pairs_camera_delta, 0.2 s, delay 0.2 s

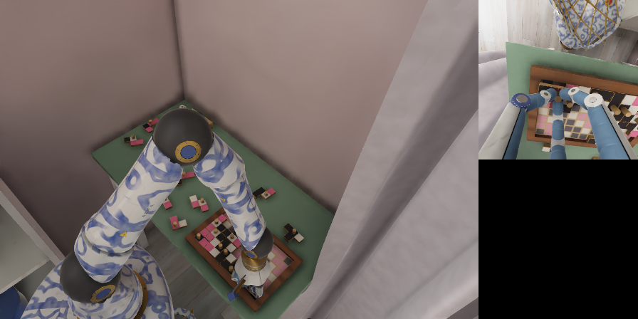R 31 342 981, -3 64 77, -42 -71 57, 7, tips 0 -11 146, 10 5 146, -11 6 146. Base. Camera 1784, 3 -64 -77

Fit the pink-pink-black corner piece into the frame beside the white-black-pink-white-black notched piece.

position x=-2 y=+5 z=+6 grip=-7 thumb thumb_x=+0 thumb_y=+7 thumb_z=-4 index index_x=-9 index_y=-5 index_z=-5 middle middle_x=+9 middle_y=-5 middle_z=-6 | base forward=+0 left=+0 turn_left=+0.0
